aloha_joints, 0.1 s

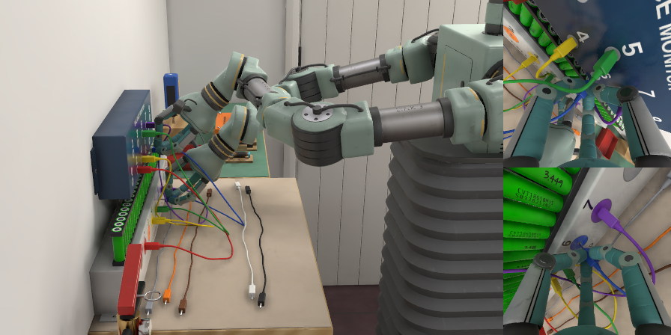R joints 72 21 -85 83 53 -76 -91, 706 -80 64, 71 6 -70, -70 -6 -71, 7, tips 0 -9 144, 12 5 144, -11 5 144. L joints 80 3 -72 72 61 -96 -88, 719 -41 200, 74 -3 -67, 67 -3 74, 5, tips 0 6 143, 11 -4 145, -12 -5 145. Torso joints 419. Base. Camera 549 1194 635, -2 -93 -37, -100 2 0
[1.393, 0.049, -1.263, 1.265, 1.068, -1.675, -1.542, 0.03, 0.000, 0.006, 0.143, 0.011, -0.004, 0.145, -0.012, -0.005, 0.145, 1.258, 0.374, -1.481, 1.452, 0.930, -1.325, -1.587, 0.05, 0.000, -0.009, 0.144, 0.012, 0.005, 0.144, -0.011, 0.005, 0.144, 0.419, 0.000, 0.000, 0.000]

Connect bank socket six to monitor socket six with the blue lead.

[1.397, 0.043, -1.263, 1.240, 1.062, -1.656, -1.560, 0.00, 0.000, 0.002, 0.141, 0.000, 0.000, 0.139, -0.001, 0.000, 0.139, 1.259, 0.367, -1.481, 1.430, 0.929, -1.309, -1.601, 0.00, 0.000, -0.008, 0.143, -0.002, 0.003, 0.137, 0.002, 0.003, 0.138, 0.419, 0.000, 0.000, 0.000]
